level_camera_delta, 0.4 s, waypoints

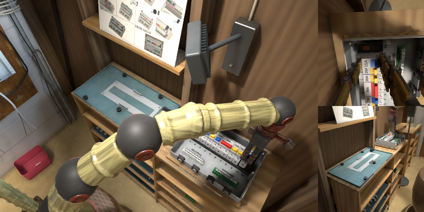R 342 804 390, 0 100 0, -62 0 -78, 43. Base. Camera 919, -1 79 61, 100 1 0

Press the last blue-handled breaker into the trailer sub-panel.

R496504501506499495491 B500500500
